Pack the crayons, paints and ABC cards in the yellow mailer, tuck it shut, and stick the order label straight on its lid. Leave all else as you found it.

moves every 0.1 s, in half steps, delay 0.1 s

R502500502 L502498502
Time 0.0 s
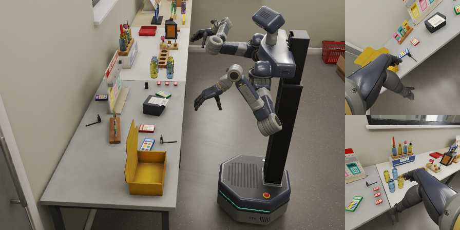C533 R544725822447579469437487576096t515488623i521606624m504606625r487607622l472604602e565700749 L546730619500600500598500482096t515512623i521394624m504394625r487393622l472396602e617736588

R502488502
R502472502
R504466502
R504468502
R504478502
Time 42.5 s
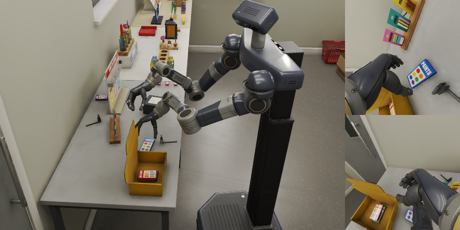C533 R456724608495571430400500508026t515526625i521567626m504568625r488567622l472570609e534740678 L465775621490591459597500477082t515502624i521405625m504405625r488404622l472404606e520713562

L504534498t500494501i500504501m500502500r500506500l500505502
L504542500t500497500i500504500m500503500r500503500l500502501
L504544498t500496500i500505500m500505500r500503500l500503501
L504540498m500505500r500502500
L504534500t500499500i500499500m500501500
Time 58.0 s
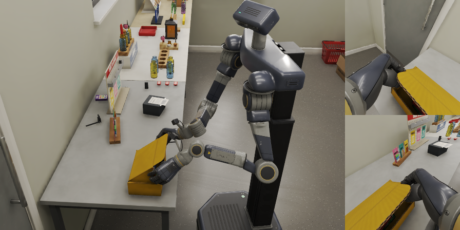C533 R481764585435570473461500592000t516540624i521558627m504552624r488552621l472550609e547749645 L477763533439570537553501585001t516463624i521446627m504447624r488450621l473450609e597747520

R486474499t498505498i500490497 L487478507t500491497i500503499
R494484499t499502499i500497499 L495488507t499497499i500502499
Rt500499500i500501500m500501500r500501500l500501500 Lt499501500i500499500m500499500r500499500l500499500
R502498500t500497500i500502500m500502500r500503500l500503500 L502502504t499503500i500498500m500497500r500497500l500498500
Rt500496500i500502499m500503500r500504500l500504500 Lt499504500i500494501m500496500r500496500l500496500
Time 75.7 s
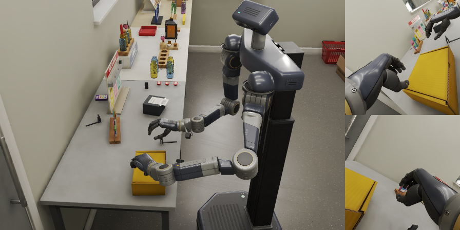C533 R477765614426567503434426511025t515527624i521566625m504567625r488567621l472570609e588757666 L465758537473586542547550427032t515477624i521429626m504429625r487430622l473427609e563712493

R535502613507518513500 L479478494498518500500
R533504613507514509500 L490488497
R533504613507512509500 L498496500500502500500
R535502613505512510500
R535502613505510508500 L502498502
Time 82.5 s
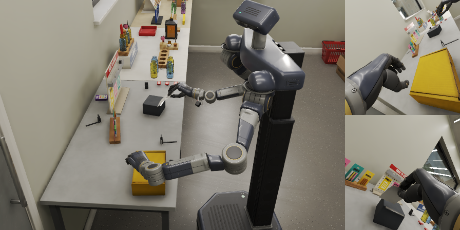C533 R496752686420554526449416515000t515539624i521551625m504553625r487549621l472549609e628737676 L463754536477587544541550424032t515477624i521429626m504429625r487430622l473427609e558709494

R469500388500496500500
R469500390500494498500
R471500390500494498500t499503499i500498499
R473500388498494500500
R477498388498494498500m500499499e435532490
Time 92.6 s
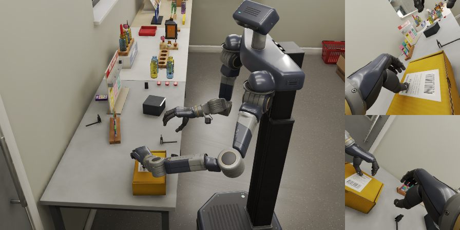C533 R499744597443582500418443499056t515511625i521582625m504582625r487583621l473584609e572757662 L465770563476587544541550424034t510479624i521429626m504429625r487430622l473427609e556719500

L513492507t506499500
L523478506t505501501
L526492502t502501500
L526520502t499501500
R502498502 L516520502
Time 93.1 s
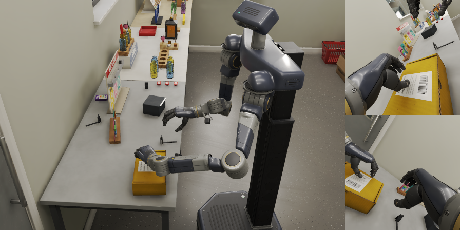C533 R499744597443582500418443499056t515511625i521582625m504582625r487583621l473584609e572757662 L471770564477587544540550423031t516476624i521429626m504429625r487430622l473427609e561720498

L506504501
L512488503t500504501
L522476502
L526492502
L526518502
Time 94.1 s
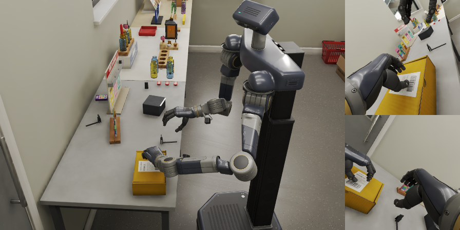C533 R499745597443582500418443499056t515511625i521582625m504582625r487583621l473584609e572757662 L479768564477587544541550423032t515477625i521429626m504429625r487430622l473427609e569719494

L526522502
L516520502
L506508501t500501500
hold
Lt502504501
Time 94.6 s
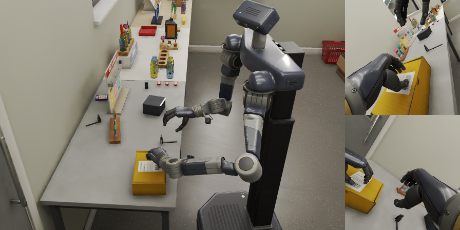C533 R499744597443582500418443499056t515511625i521582625m504582625r487583621l473584609e572757662 L482771563477587544541550424029t514474624i521429626m504429625r487430622l473427609e572720494

Lt502505501
Lt502506501
L500502504
L502486502t502507502
L504468496t502511501i500497500m500496500r500496500l500496500
L506454477t501515500i500488500m500488500r500487500l500489500
L512450455t499511500i500487500m500487500r500487500l500487500
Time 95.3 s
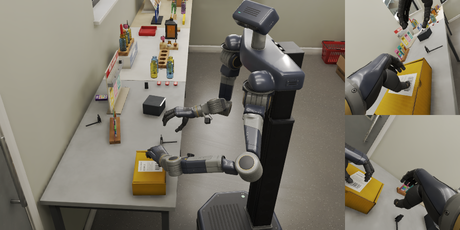C533 R499745597443582500418443499056t515511625i521582625m504582625r487583621l473584609e572757662 L483765561477587544541550423044t516484625i521425626m504425626r487425622l473423610e573716492

L518448432t499507500r500490500
L520444414
L519444406
L518448410
L517454424
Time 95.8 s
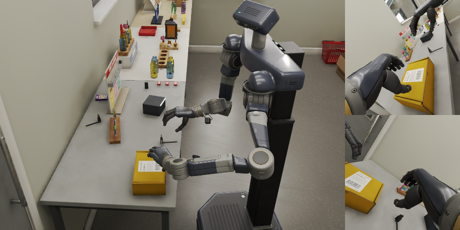C533 R499744597443582500418443499056t515511625i521582625m504582625r487583621l473584609e572757662 L488751537477587544540550423060t515491625i521416626m504416625r487415622l473413609e582707486

L514462438
L510472457
L507482471
L505490487
hold
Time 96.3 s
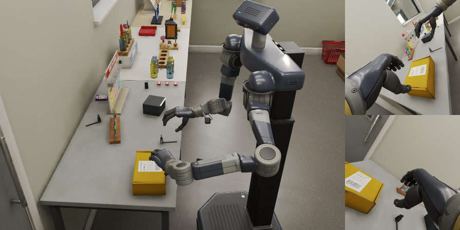C533 R499744597443582500418443499056t515511625i521582625m504582625r487583621l473584609e572757662 L490744526477587544540550423060t515491625i521416626m504416625r487415622l473413609e585703485

L502498502
hold
hold
hold
hold
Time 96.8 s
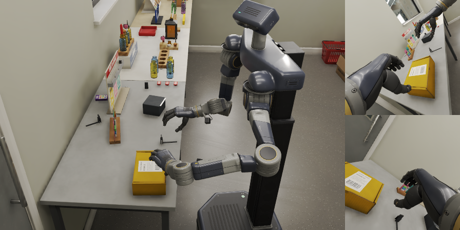C533 R499744597443582500418443499056t515511625i521582625m504582625r487583621l473584609e572757662 L490744526477587544540550423060t515491625i521416626m504416625r487415622l473413609e585703485

hold
hold
hold
hold
hold
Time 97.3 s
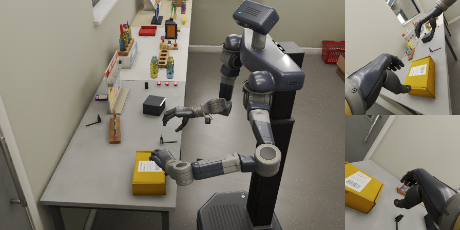C533 R499744597443582500418443499056t515511625i521582625m504582625r487583621l473584609e572757662 L490744526477587544540550423060t515491625i521416626m504416625r487415622l473413609e585703485

done
